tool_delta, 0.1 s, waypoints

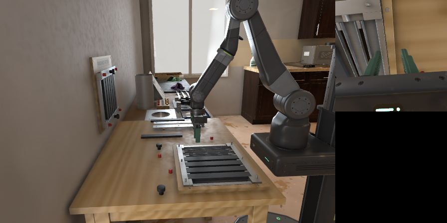R 129 415 931, 1 100 -1, -3 1 100, 40. Base. Camera 464, -1 29 96, 100 3 0

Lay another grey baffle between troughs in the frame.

R552572505499500500500 B500499500
